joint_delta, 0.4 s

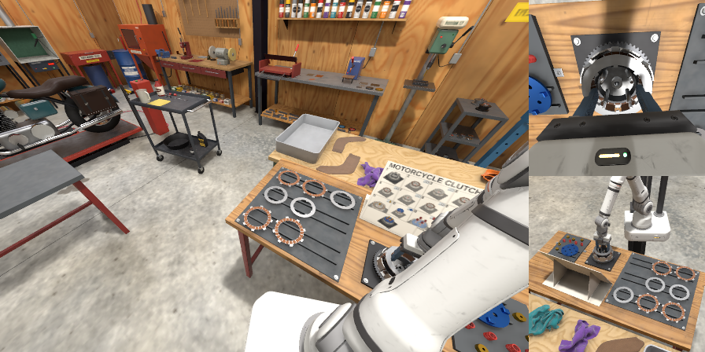R joints 46 22 129 -1 29 -25, 335 -286 945, -1 0 -100, 34 94 0, 69. Torso joints 546. Base. Camera 6 164 1584, 73 12 -68, 17 -99 0

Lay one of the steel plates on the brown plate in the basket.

R500528505499466502504 B500500500
